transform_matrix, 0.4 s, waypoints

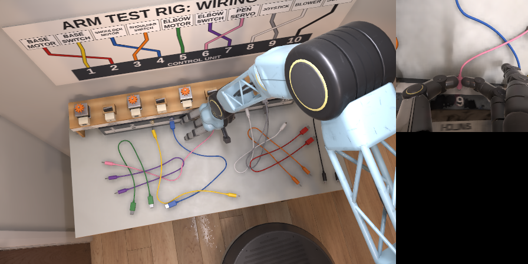R 716 185 34, 12 10 -99, -1 99 10, 4, tips 0 -19 159, 30 96 176, 0 8 161, -30 95 176. Base. Camera 362 338 1157, 28 -8 -96, -27 -96 0
matrix: -0.992 -0.007 0.124 0.716 0.006 0.995 0.100 0.185 -0.124 0.100 -0.987 0.034; gripper: 0.004; thumb: 0.000 -0.019 0.159; index: 0.030 0.096 0.176; middle: 0.000 0.008 0.161; ring: -0.030 0.095 0.176
base: 0.000 0.000 0.000

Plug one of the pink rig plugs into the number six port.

matrix: -0.990 -0.035 0.140 0.722 -0.020 0.994 0.107 0.186 -0.143 0.103 -0.984 0.035; gripper: 0.000; thumb: 0.000 -0.005 0.149; index: 0.030 0.095 0.176; middle: 0.000 -0.014 0.145
